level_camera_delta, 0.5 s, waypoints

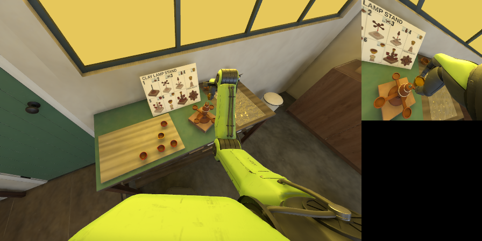R 174 497 519, 0 100 0, 4 0 100, 18, tips 15 24 124, 15 70 125, 7 45 62, -10 43 56. Base. Camera 1585, 0 83 56, 100 0 0

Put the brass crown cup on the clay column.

R497509501500499500485t501511498i501490498m500499501r500500500 B500500500
